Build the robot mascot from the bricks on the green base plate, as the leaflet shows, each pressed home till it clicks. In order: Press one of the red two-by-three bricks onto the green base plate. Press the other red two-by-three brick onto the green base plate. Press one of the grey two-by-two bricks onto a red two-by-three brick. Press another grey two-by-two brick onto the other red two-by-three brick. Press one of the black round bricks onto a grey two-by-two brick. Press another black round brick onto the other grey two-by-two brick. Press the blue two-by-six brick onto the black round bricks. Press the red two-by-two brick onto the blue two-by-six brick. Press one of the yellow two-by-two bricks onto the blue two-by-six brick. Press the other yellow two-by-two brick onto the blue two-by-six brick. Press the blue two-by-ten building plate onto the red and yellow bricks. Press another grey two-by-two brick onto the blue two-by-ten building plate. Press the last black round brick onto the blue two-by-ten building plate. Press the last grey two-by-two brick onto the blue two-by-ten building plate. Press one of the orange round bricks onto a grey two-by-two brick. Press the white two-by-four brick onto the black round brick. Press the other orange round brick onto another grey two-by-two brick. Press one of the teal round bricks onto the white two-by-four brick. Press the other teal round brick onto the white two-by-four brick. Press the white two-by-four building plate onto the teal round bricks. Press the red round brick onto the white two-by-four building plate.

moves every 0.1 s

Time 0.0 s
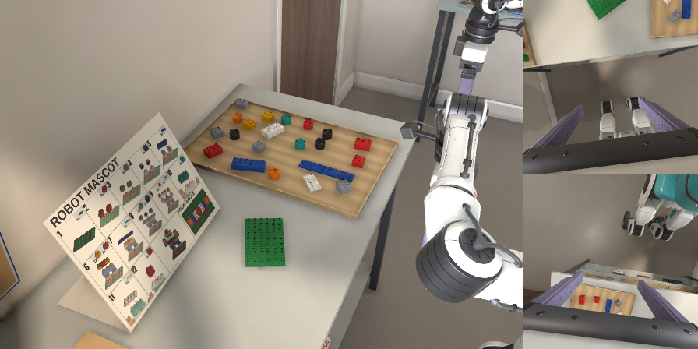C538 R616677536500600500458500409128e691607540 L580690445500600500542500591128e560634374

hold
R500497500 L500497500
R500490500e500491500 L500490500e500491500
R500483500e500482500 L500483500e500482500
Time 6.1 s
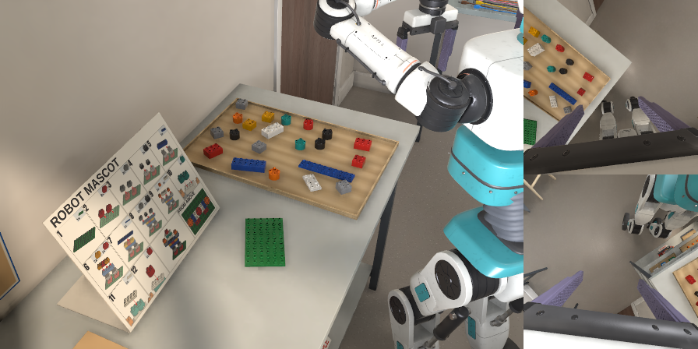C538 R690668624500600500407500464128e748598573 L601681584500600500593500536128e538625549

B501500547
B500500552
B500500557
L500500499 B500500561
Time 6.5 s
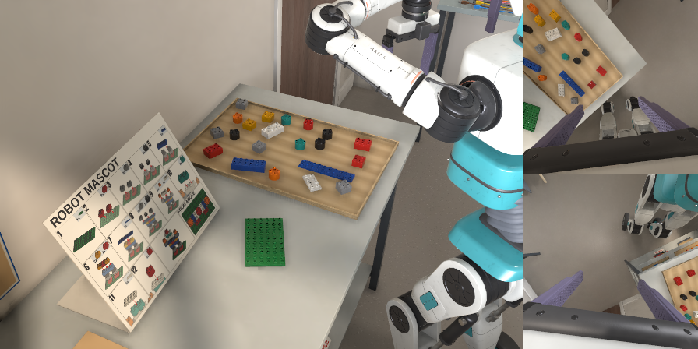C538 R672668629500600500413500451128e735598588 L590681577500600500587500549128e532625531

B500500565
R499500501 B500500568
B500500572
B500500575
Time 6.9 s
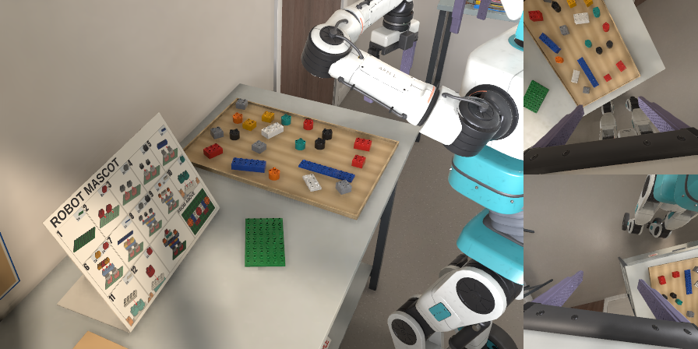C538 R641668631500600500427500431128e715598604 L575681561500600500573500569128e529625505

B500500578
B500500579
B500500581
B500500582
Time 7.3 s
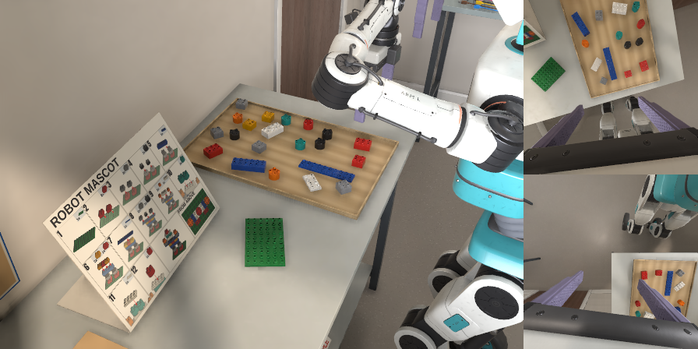C538 R610668625500600500446500416128e689598618 L563681541500600500554500584128e532625476

B500500583
B500500584
B500500584
B500500582
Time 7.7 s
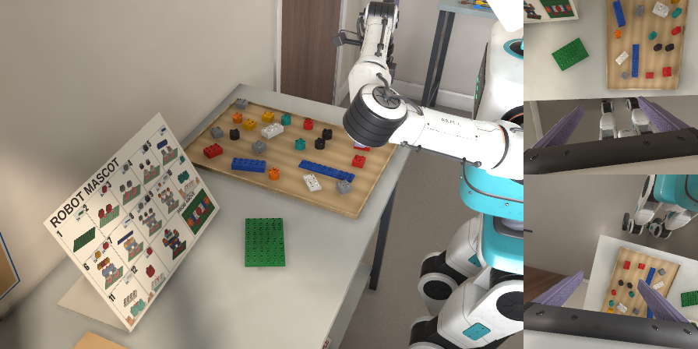C538 R580668611500600500470500405128e658598624 L557681517500600500530500595128e543625447

B500500581
B500500580
B500500578
B500500576
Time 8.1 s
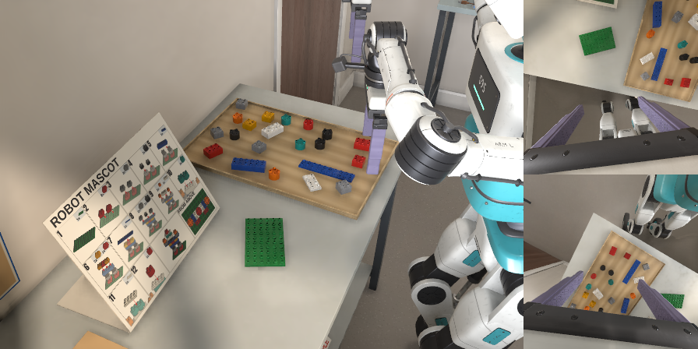C538 R559668594500600500491500400128e628598623 L556681497500600500509500600128e561625423

B500500573
B500500569
B500500566
B500500562
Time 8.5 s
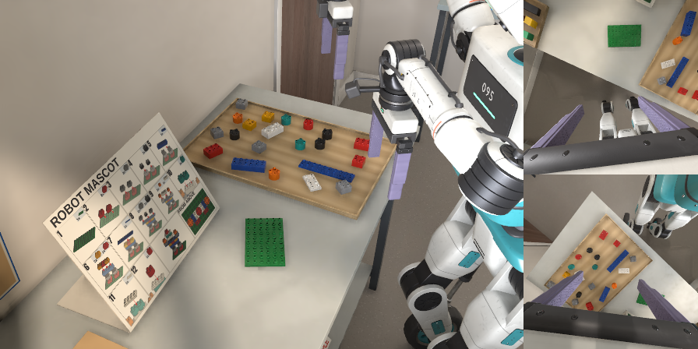C538 R540668570500600500515500401128e603598615 L560681475500600500485500599128e580625405

B500500558
B500500553
B500500548
R501500501 B500500543
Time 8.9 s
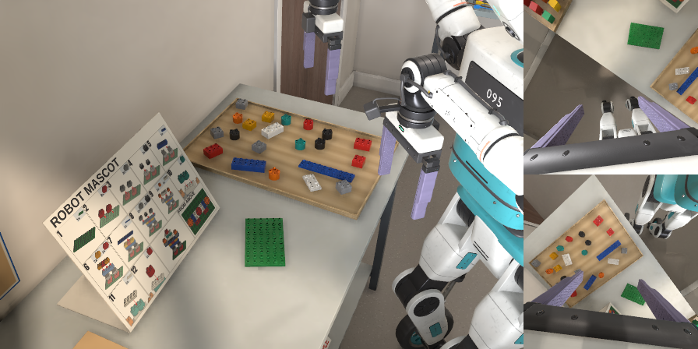C538 R531668552500600500531500405128e585598606 L566681461500600500469500595128e598625395

B500500537
B500500532
B500500526
B500500520
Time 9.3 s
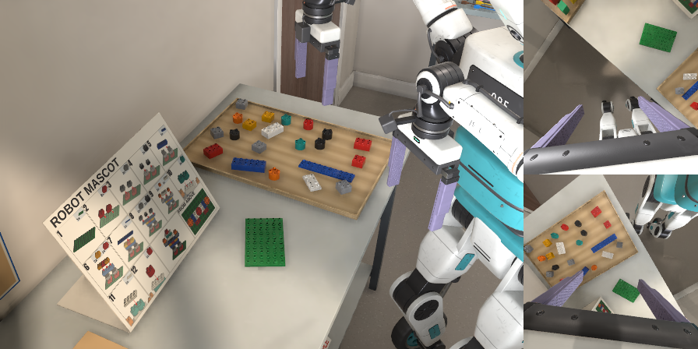C538 R527668541500600500540500408128e575598600 L570681454500600500460500592128e609625391

B500500514
R500500501 L499500501 B500500508
hold
hold
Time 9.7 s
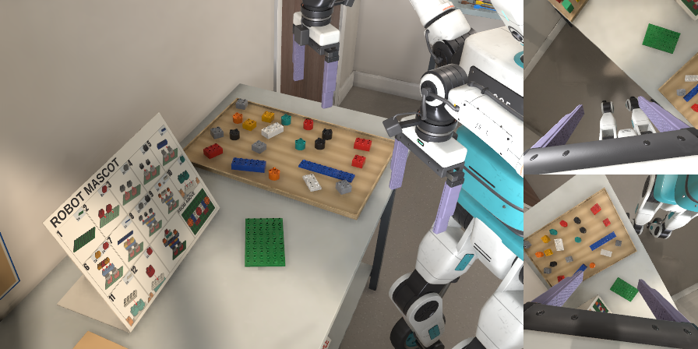C538 R527668539500600500541500409128e573598598 L571681452500600500459500591128e612625390

hold
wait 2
R500500501
R500500504501501500500
R500500509502502501500
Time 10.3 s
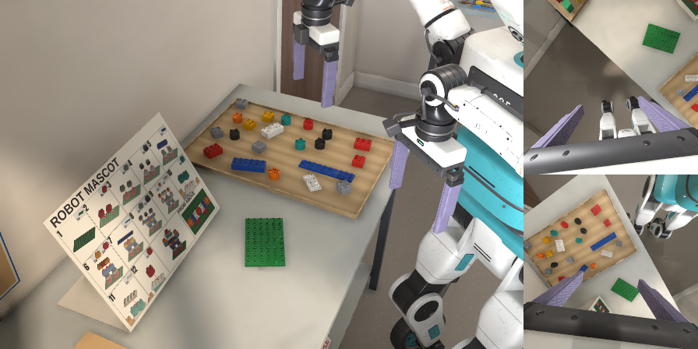C538 R527668540500600501540501409128e573598598 L571681452500600500459500591128e612625390

R499501514502503502500e508497504
R500501519503505502500e511496505
R500500524504506502500e513497506
R501501528505507502500e515497507
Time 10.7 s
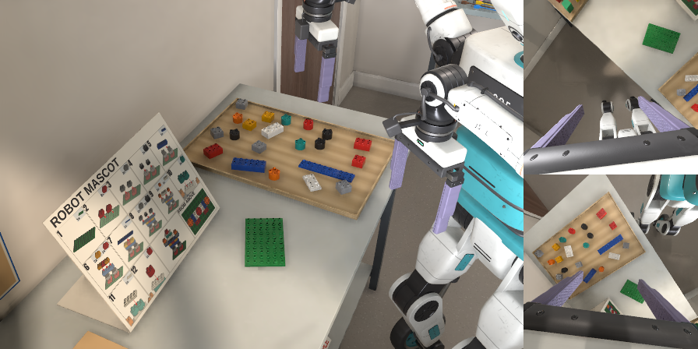C538 R526668549497600506533507406128e578598601 L571682452500600500459500591128e612625390

R502501533505509502500e517497509
R504501536505510502500e520498510
R507503539505510502500e522499511
R509504542506511502500e524501512
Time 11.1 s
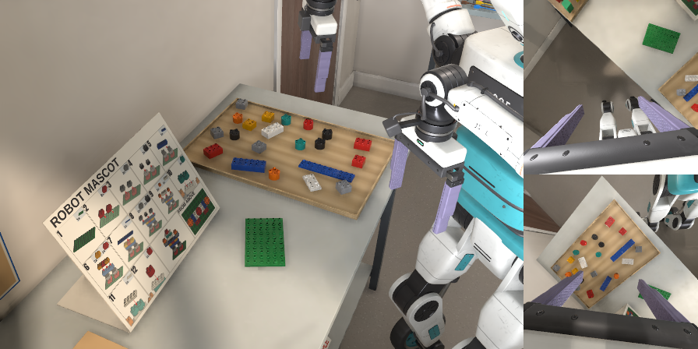C538 R529669566495599513518514403128e587597606 L571681452500600500459500591128e612625390

R512505543505512502500e525503513
R516507543504513501500e526505514
R519510542504513500500e527506514
R522513540503513500500e527509513
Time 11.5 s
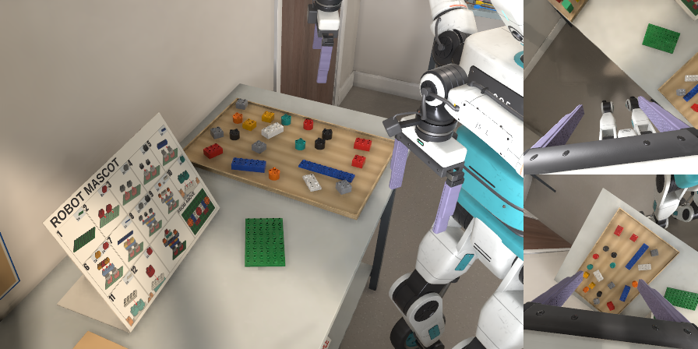C538 R536673584497598519498519402128e598600613 L571681452500600500459500591128e612625390

R524516537502513499500e527513514
R527519534501512498500e526516515
R528522529500511498500e526518514
R529525522499511498500e524521513
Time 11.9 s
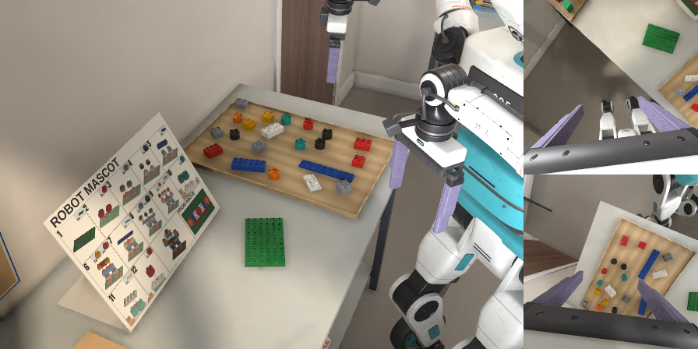C538 R546681597501598519483519403128e611607619 L571681452500600500459500591128e612625390

R529527516498510497500e522524513
R528528511497508497500e520525512
R527529505497507497500e518526511
R525529499496506497500e515528510
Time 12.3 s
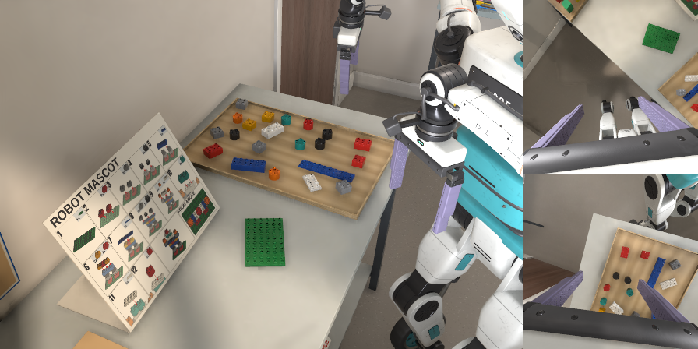C538 R559694602507599514471515406128e621618625 L571681452500600500459500591128e612625390

R523529494495505496500e512529509
R521527491495504496500e509527507
R518525488495502497500e509527506
R516522486495501498500e509527505
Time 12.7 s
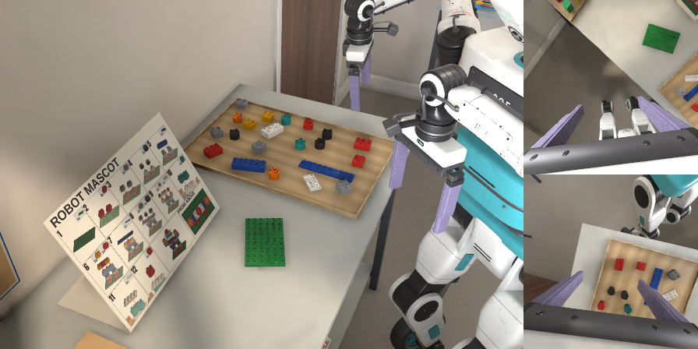C538 R569707597513599504466509406128e626631628 L571681452500600500459500591128e612625390

R514520485495501498500e507525504
R511517485495501498500e504521503
R509515485496500498500e503518503
R508512486496500499500e503515501
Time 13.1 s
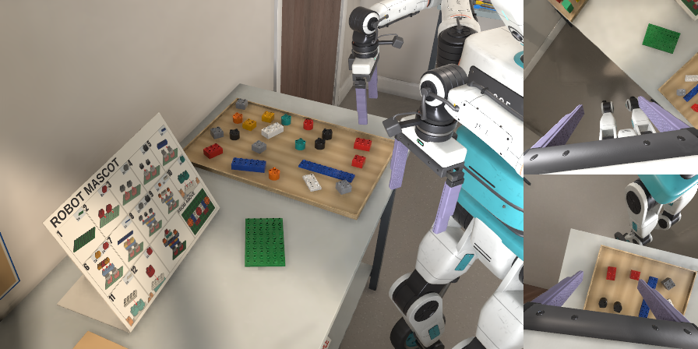C538 R574715591515599498465503406128e628641630 L571682452500600500459500591128e612625390

R507509488497500499500e503513501
R505507491498500499500e500511501
R503505493498499499500e500507501
R501503496e501504501
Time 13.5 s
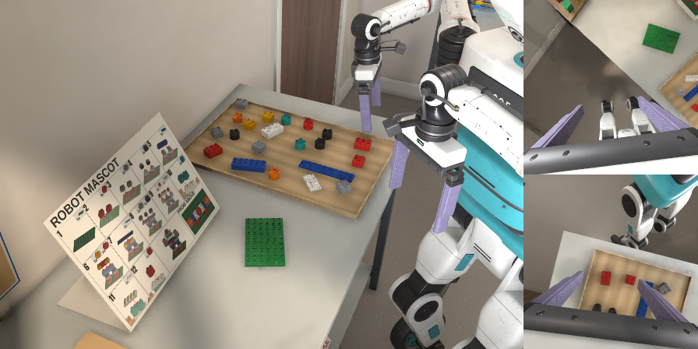C538 R576718587517598494466500406128e629645630 L571682452500600500459500591128e612625390

hold
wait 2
R500500500500500500460
R500500500500500500460
R500500500500500500460
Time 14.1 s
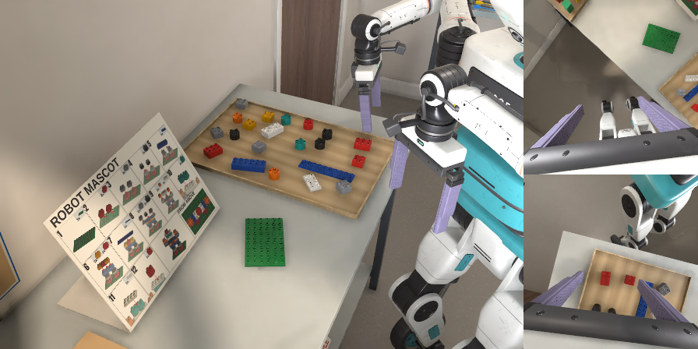C538 R576718587516598494466500406125e629646630 L571681452500600500459500591128e612625390

hold
R500500500500500500460
R500500500500500500472
hold
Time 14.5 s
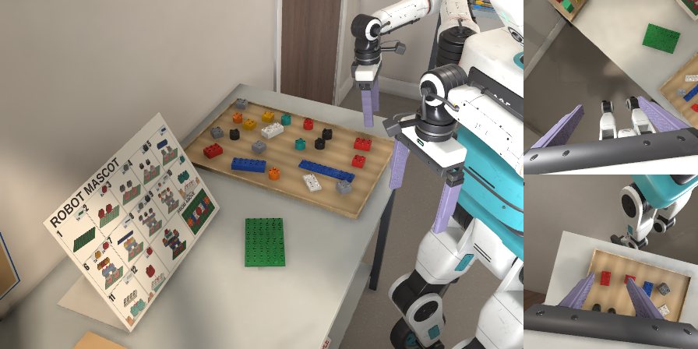C538 R576718587516598494466500406076e629646630 L571681452500600500459500591128e612625390

hold
hold
hold
R499503502500500500480
R497507505
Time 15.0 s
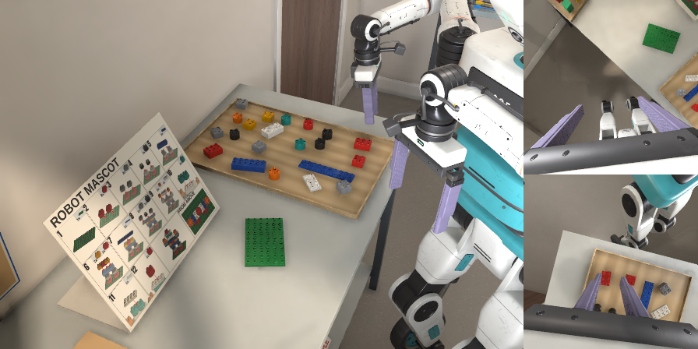C538 R575719588517598494466500406044e629646630 L571681452500600500459500591128e612625390

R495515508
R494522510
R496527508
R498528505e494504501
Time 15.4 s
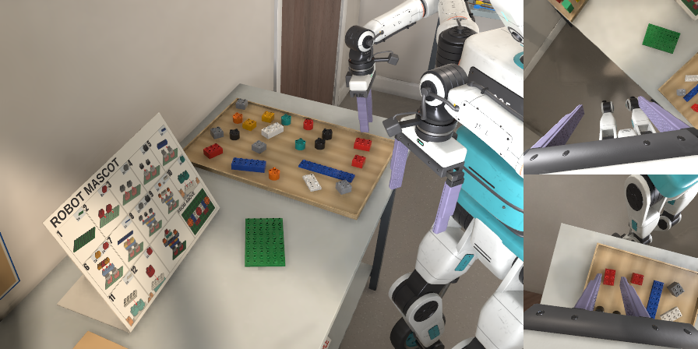C538 R573729591517598494466500406044e626645630 L571681452500600500459500591128e612625390

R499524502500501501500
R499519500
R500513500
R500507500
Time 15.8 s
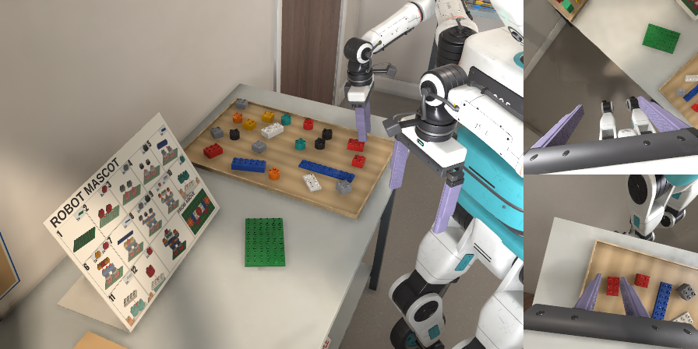C538 R573736591516598494465500406044e624646631 L571681452500600500459500591128e612625390

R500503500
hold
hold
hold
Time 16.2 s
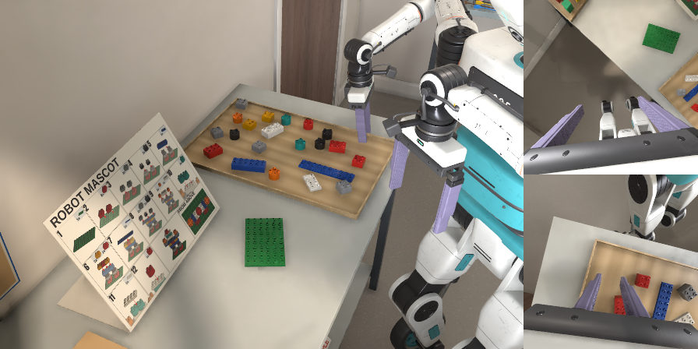C538 R573737591516598494465500406044e624646631 L571681452500600500459500591128e612625390

hold
R497498500500499500500
R493495499500498500500
R486491497500496500500
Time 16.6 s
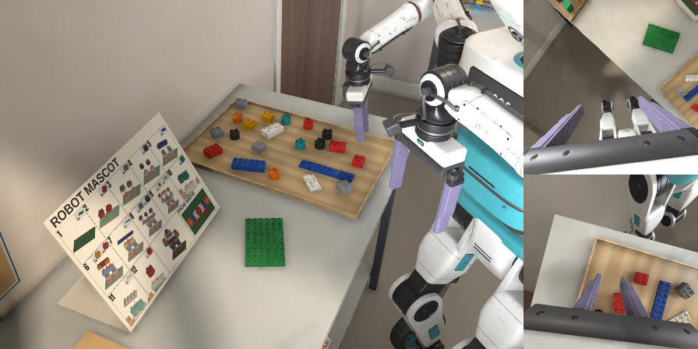C538 R571735591516599494467500405044e623646631 L571681452500600500459500591128e612625390

R480489497500495500500
R476492497500495500500
R476497496500495500500
R484505497e481506501
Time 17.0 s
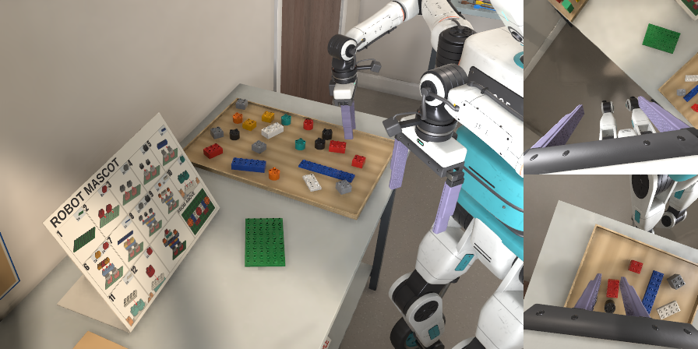C538 R562733590517599495474500403044e612647632 L571681452500600500459500591128e612625390

R493512499500498500500
R498511500
R500507501
hold
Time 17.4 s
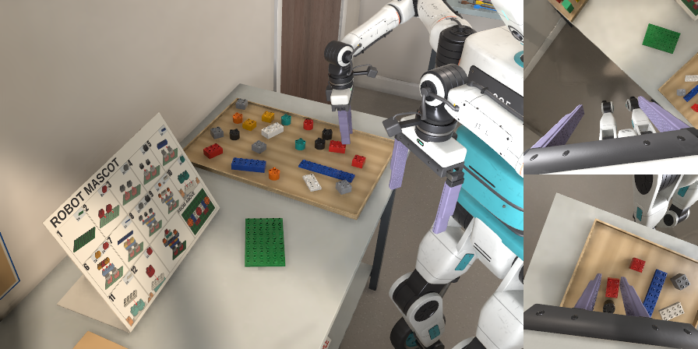C538 R560737590517598496476500403044e609648631 L571681452500600500459500591128e612625390

R500501500
hold
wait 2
R498497499501500503500
R494494499501500505500
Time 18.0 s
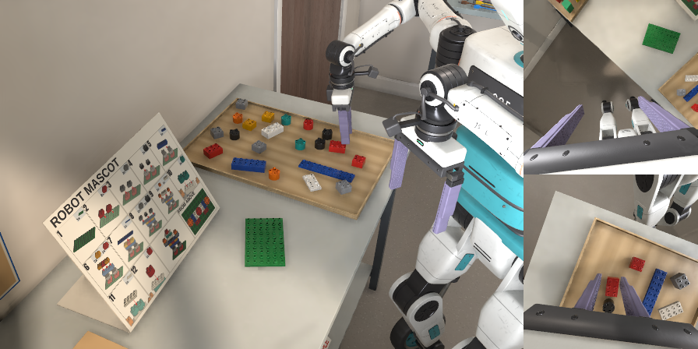C538 R559736589514599496476500403044e610648632 L571681452500600500459500591128e612625390

R487492499502499509500
R483492498503499511500
R488500498502499508500
R494509499501499505500
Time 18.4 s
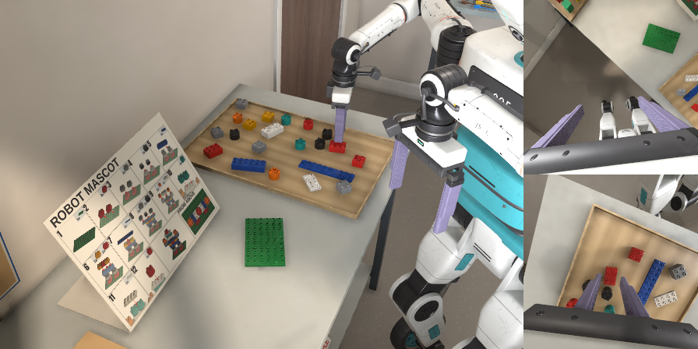C538 R554735589501600500477500403044e612648632 L571681452500600500459500591128e612625390

R498510500
R500506500
R500503500
hold
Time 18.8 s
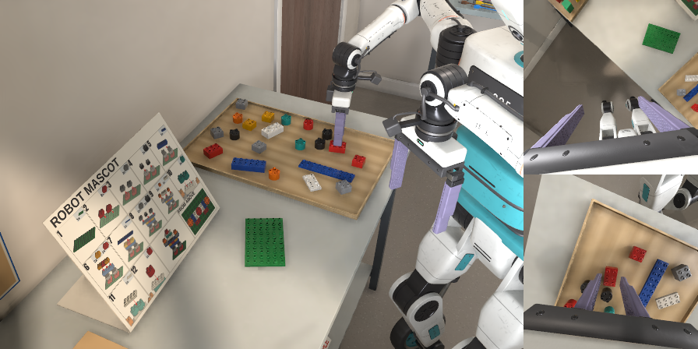C538 R553737589500600500478500402044e611647632 L571681452500600500459500591128e612625390

hold
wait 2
R500506500
R500511500
R500514500e495503500
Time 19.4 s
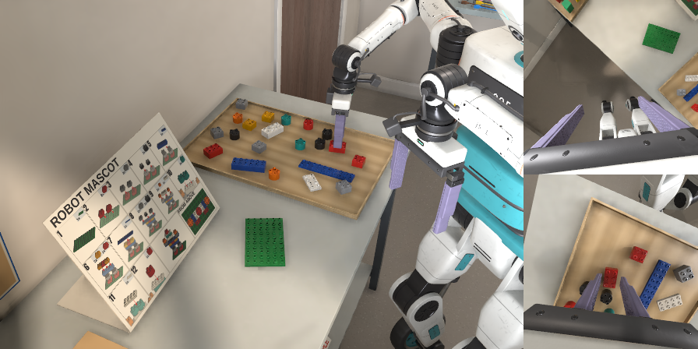C538 R554739589500600500478500402044e610647632 L571681452500600500459500591128e612625390

R500514501e495504500
R499510500
R500506500
R500503500
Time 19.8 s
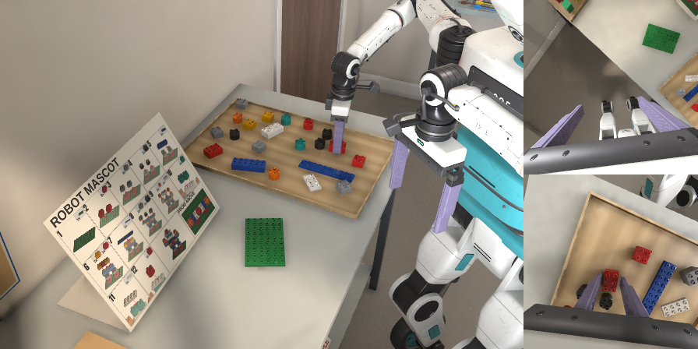C538 R553744589500600500478500403044e608648631 L571681452500600500459500591128e612625390

hold
hold
R500500500500500500460
R500500500500500500460
R500500500500500500460
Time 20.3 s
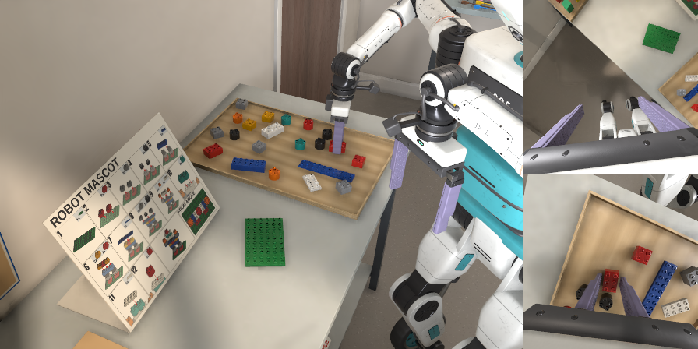C538 R553745589500600500478500402032e608648631 L571681452500600500459500591128e612625390

R500500500500500500468
R500499500
R500495500
R500489500
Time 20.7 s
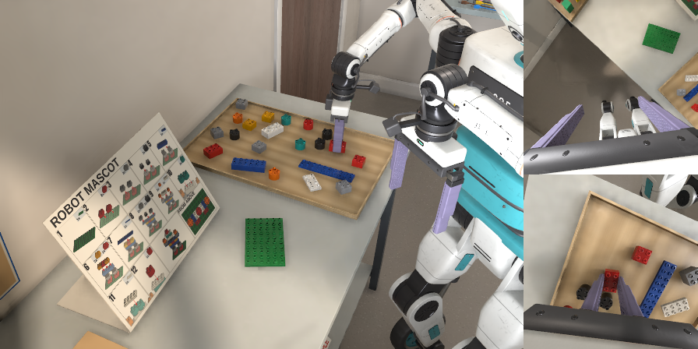C538 R553744589500600500478500403031e608648631 L571681452500600500459500591128e612625390

R498479496
R495473490500499500500
R488477476500497500500
R480484462500496500500
